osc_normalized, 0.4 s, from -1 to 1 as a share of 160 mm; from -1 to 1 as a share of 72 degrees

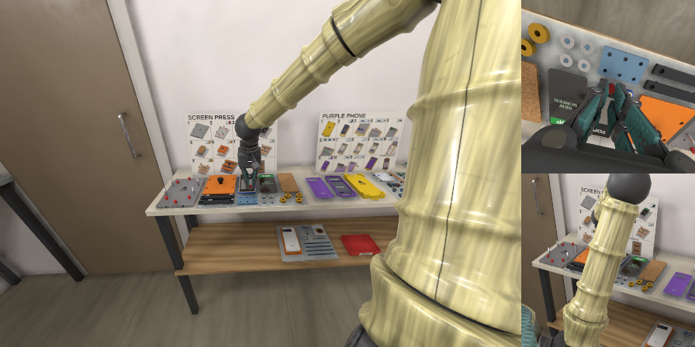R 639 -357 72, 15 -9 -99, 52 85 0, 11. Base. Head -35 28. Camera 124 -52 433, 72 -50 -48, -57 -82 0

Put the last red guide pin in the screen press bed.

[0.434, 0.280, 0.093, 0.000, -0.002, 0.000, 0.87, 0.000, 0.000, 0.000, 0.000, 0.000]
